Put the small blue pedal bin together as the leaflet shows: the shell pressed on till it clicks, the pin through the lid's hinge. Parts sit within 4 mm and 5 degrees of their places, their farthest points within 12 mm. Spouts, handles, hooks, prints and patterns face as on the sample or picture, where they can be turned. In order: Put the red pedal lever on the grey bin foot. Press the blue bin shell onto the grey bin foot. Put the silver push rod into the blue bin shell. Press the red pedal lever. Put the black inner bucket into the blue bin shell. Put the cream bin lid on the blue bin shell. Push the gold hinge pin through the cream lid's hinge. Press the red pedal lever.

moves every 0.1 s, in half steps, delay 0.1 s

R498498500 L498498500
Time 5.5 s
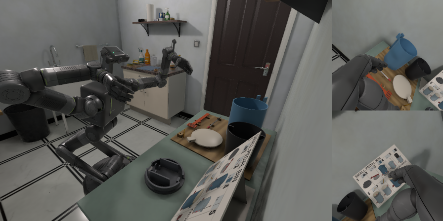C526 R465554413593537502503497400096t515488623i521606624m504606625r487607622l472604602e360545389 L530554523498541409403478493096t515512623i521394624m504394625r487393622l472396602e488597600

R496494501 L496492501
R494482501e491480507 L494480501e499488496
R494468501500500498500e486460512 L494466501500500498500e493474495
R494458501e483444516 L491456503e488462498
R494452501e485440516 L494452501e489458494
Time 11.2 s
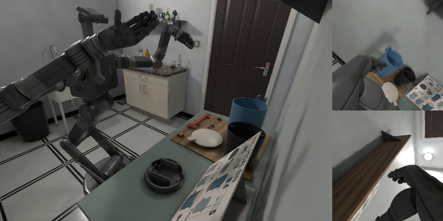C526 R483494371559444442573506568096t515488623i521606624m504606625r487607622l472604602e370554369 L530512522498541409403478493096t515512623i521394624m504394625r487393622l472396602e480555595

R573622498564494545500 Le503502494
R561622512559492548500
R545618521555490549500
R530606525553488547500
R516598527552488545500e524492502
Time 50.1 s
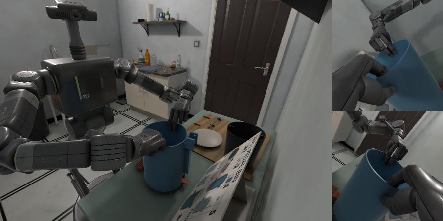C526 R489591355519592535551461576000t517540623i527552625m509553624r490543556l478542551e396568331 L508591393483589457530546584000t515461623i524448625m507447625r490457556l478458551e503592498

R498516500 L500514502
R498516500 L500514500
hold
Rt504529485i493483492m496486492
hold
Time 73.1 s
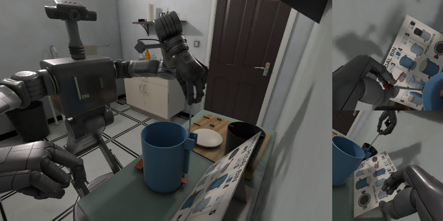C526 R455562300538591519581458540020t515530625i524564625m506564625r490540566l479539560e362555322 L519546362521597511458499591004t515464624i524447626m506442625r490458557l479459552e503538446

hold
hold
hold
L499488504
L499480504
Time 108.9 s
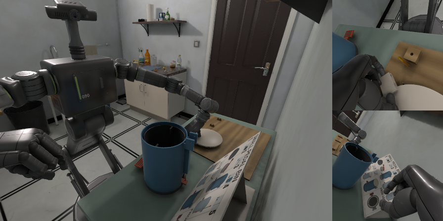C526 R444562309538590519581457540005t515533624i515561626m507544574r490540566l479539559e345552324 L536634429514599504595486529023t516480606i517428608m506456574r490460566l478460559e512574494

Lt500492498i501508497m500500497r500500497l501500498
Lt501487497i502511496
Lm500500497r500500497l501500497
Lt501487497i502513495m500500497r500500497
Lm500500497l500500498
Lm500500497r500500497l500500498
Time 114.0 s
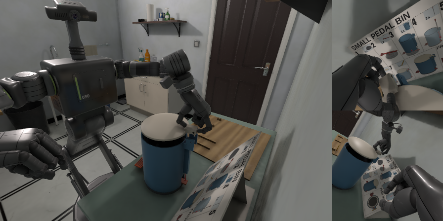C526 R444562309538590519581457540005t515533624i515561626m507544574r490540566l479539559e345552324 L521574363484598508411482542023t517480607i517428607m506455563r490457556l478458551e504540448

L499498504498500502500
L499502504493500505500
L499506504488502510500
L499506506486502512500t499486494i502512496
L497506506488502512500
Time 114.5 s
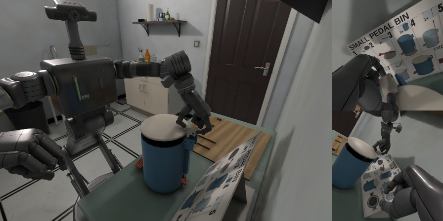C526 R444562309538590520581457540005t515533624i515561626m507544574r490540566l479539559e345552324 L521575363481598503412481544023t517480607i517428607m506455563r490457556l478458551e506542450

L497508504493500507500
L497512504
L500510502
L502506502
L501502506
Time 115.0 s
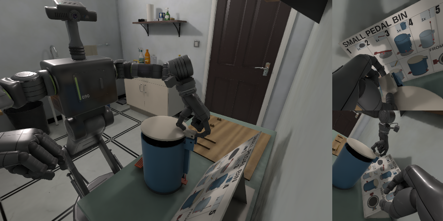C526 R444562309538590520581457540005t515533624i515561626m507544574r490540566l479539559e345552324 L521578363476597498413479545022t515479607i517428608m506455563r490457556l478458551e507545453

L501500508
L501500506
hold
L500502502504500499500
L498504502509500497500
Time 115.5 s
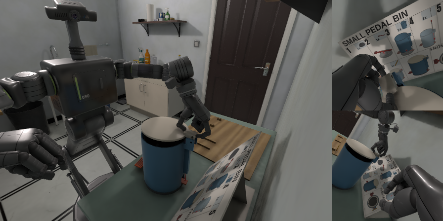C526 R444562309538590519581457540005t515533624i515561626m507544574r490540566l479539559e345552324 L521579363476597498413479545022t515479607i517428608m506455563r490457556l478458551e508546453

L498506502507500497500
L498508502505502497500
L500512502505502497500t502487495i502513495
L500512502t501490497i501510497
Lt500497499i500504499
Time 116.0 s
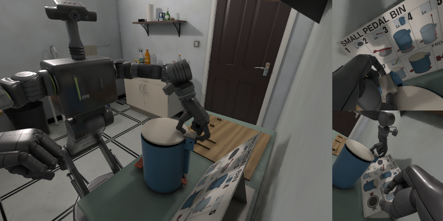C526 R444562309538590519581457540005t515533624i515561626m507544574r490540566l479539559e345552324 L521582363479598504413479544022t516479607i517428608m506455563r490457556l478458551e506546451

Lt499500500i500499500
L499498504t499501500i500498500
Lt499502500i500497500
Lt499503500i500497500
Lt499505501i499495500m500501502r500501502l500501501
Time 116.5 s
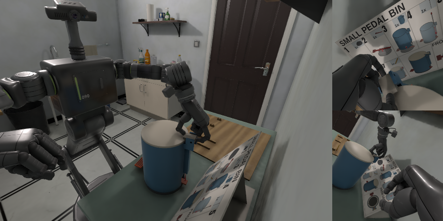C526 R444562309538590519581457540005t515533624i515561626m507544574r490540566l479539559e345552324 L521582363479598504413479544024t515480607i517426608m506455563r490457556l478458551e506547451

Lt500504500m500501506r500502504l501502503
Lm500500507r500503505l501503504
Lm500500506r500501506l501501505
Lt501500500m500500506r500501504
Ll500500503
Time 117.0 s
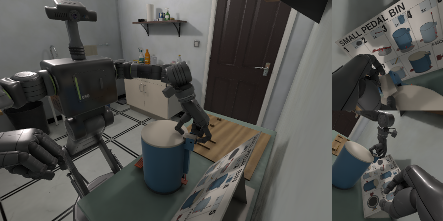C526 R444562309538590519581457540005t515533624i515561626m507544574r490540566l479539559e345552324 L521583363479598504413479544031t515485607i516421608m506456569r490460561l479461555e506547451

Lr500500502
Lm500500501r500500502l500500502
Lm500500501r500500502
Lr500500502
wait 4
L499482504
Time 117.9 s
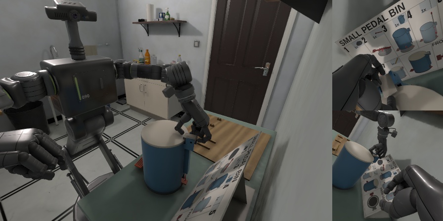C526 R444562309538590519581457540005t515533624i515561626m507544574r490540566l479539559e345552324 L521583363479598504413479544031t516485607i516421608m506456574r490460566l478461559e506547451

L501468508502500498500t500497499i500503499
L501460529507506493500t501492499i501508500
L502466551512512486500t501489499i501512500
L504492574517518482500t501488500i501512500e522486550
L506520590520520479500i501505500e528498565
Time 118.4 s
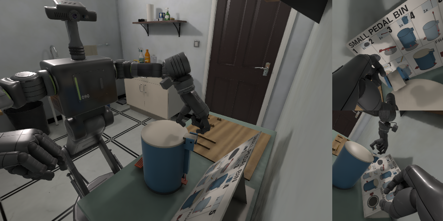C526 R444562309538590520581457540005t515533624i515561626m507544574r490540566l479539559e345552324 L521576369485598510414482547021t517478606i517428608m506456574r490460566l478461559e508543454

L505536596520520477500i501505500e527510571
L505540594520520479500e523514571
L505540592520520479500t499505499i500503499e519510572
L503542594520520477500t500498498i501508497m500500498r500500498l501500498
L503540594518522477500t501498500i500501500m500501500r499500500l501500500
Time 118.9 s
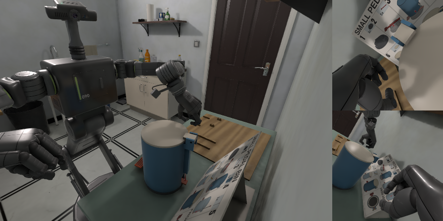C526 R444562309538590520581457540005t515533624i515561626m507544574r490540566l479539559e345552324 L524585394509595528421490560009t517471607i518437608m506456574r490460566l478461559e515544473

L503540594518520477500t501496499i501503499m500500499r500500499
L505540594518520477500t500501501i499497502m500500501r500500501
L505542596518520475500t500500501i499498501
L505544594516520474500t500500501
L504548590516520476500e491516580
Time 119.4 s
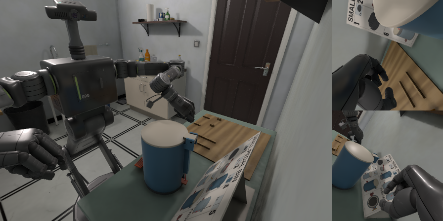C526 R444562309538590520581457540005t515533624i515561626m507544574r490540566l479539559e345552324 L526596420538584539433496574007t517469606i518439608m506457574r490460566l479461559e516548495

L505560584514520476500e487518571
L507570572514520474500
L502574553514518476500
L496572536511516480500
L497544518506510487500
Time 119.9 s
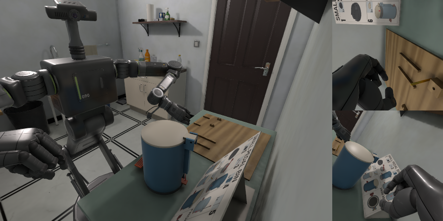C526 R444562309538590519581457540005t515533624i515561626m507544574r490540566l479539559e345552324 L528613441563566540447499585006t518469607i518438608m506457574r490460566l479461559e513555512

hold
hold
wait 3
L500498500
hold
hold
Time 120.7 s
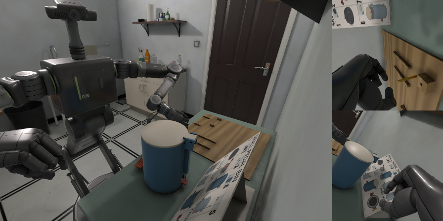C526 R444562309538590519581457540005t515533624i515561626m507544574r490540566l479539559e345552324 L528618443569561539451499587006t518469607i518438608m506457574r490460566l479461559e513559513

hold
L502518500498502500500
L502536498
L502540500e502514488
L502534500
L500518502
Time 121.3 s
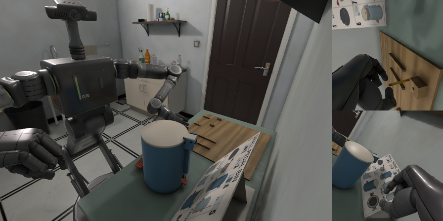C526 R444562309538590519581457540005t515533624i515561626m507544574r490540566l479539559e345552324 L529625442569562538452500588006t518469607i518438608m506457574r490460566l479461559e513561511

hold
hold
Lt500497500i500503500
Lt500495500i501505500
Li501505500
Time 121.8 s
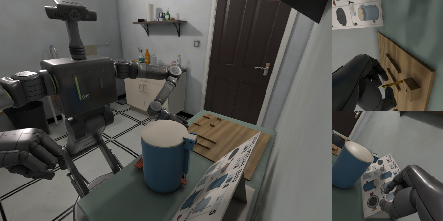C526 R444562309538590519581457540005t515533624i515561626m507544574r490540566l479539559e345552324 L529627442569562538452500588004t518467607i518439608m506457574r490460566l479461559e513562511

Li501505500
Li500505500
Lt500499500i500505500
Lt500498500i500505500
Lt500497500
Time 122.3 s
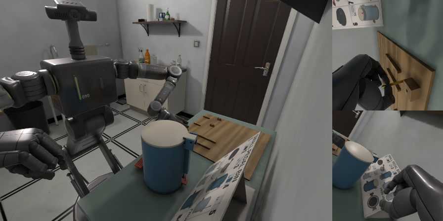C526 R444562309538590519581457540005t515533624i515561626m507544574r490540566l479539559e345552324 L529627442569562538452500588000t518463607i519446609m506457574r490460566l479461559e513562511

Lt500500499i500502499
L500500502t500499498i500502498m500500498r500500498l500500499
Lm500500497r500500497l500500497
Lt501497499i501504498m500500497
Lm500500497r500500497
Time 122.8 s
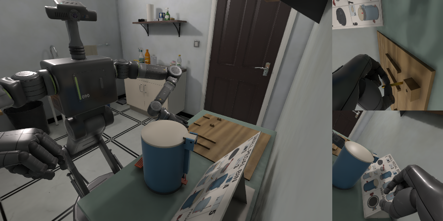C526 R444562309538590519581457540005t515533624i515561626m507544574r490540566l479539559e345552324 L529627442569562538452500588000t517464606i519448608m506457572r490460564l479461557e513562511

Lm500500497r500499498l500499498
Lr500499498
R503500505 L500498502
R527512519501510496500 L500488502
R553524535501520492500 L500474502
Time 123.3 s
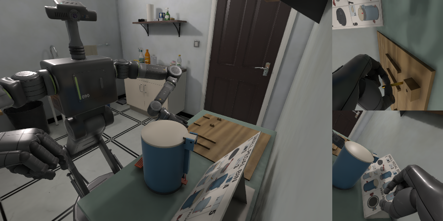C526 R445562310539590519581457539005t515533624i515561626m507544574r490540566l479539559e345552324 L529627442569562538452500588000t518464607i519448609m506457568r490459561l478460555e513562511

R570532546504526490500 L502454500
R577534549504528490500 L502440498497498504500
R579536551502530490500 L506440491490494513500
R579536551502530488500e523500496 L507448481481492519500e498468514
R568530545502524488500e527492494 L505460479481492519500
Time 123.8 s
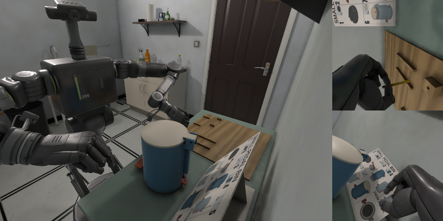C526 R466572322550586510585449517005t515533624i515561626m507544574r490540566l479539559e346556324 L529614440564568536449502586000t518464607i519448609m506457568r490459561l478460555e512557514

R555522535500520490500e527488494 L502470478483492518500
R550522532499518492500e529492495 L502474478485492516500
R547520534499516492500e537508496 L502476478486492514500
R545522534499516494500e545538499 L502480476486494514500
R546520532499518494500e546568505 L502482474485494516500
